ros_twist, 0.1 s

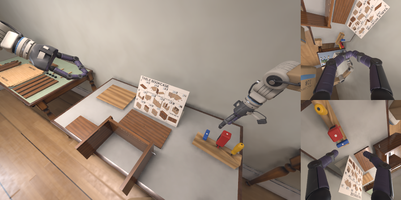R 441 -381 310, -3 27 -96, -45 86 25, 65, tips 0 -41 146, 0 40 146. L 499 259 567, 21 -71 -67, 94 -4 34, 0, tips 0 11 144, 0 -2 144. Base. Head 0 44. Camera 99 0 814, 72 0 -70, 0 -100 0

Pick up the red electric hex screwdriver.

right_twist: {linear: {x: -0.019, y: -0.054, z: -0.036}, angular: {x: -0.28, y: -0.15, z: 0.61}}
right_gripper: {position: 0.065}
right_thumb: {thumb_x: 0.000, thumb_y: 0.000, thumb_z: 0.000}
right_index: {index_x: 0.000, index_y: 0.000, index_z: 0.000}
left_twist: {linear: {x: 0.000, y: 0.000, z: 0.000}, angular: {x: 0.00, y: 0.00, z: 0.00}}
left_gripper: {position: 0.000}
left_thumb: {thumb_x: 0.000, thumb_y: 0.000, thumb_z: 0.000}
left_index: {index_x: 0.000, index_y: 0.000, index_z: 0.000}
cmd_vel: {linear: {x: 0.000, y: 0.000}, angular: {z: 0.00}}
head: {pan: 0.00, tilt: 0.00}
